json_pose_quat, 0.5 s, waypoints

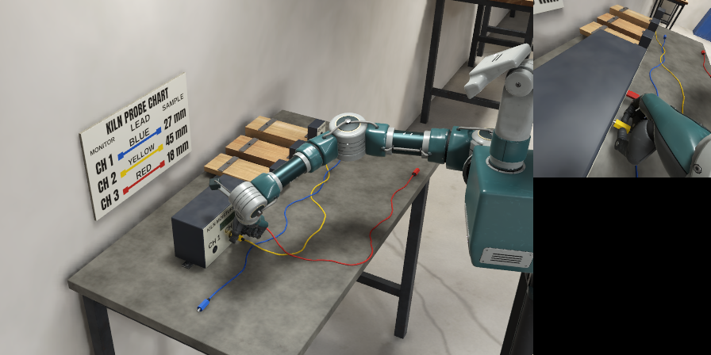R 670 -75 866, 37 6 -93, -29 -94 -18, 1, tips 16 36 106, 18 60 108, 6 45 63, -10 43 56, -22 42 51. Base. Camera 323 1282 1957, 16 -83 -54, -98 -19 -1
{"arm": {"position": [0.670, -0.075, 0.866], "rotation": [0.061, -0.968, 0.163, -0.181], "gripper": 0.001, "thumb": [0.016, 0.036, 0.106], "index": [0.018, 0.060, 0.108], "middle": [0.006, 0.045, 0.063], "ring": [-0.010, 0.043, 0.056], "little": [-0.022, 0.042, 0.051]}, "base": [0.000, 0.000, 0.000]}

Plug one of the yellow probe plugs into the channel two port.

{"arm": {"position": [0.685, -0.078, 0.869], "rotation": [0.059, -0.966, 0.168, -0.186], "gripper": 0.000, "thumb": [0.021, 0.059, 0.091], "index": [0.023, 0.039, 0.093], "middle": [0.006, 0.046, 0.063], "ring": [-0.010, 0.043, 0.055]}, "base": [0.001, 0.000, 0.000]}
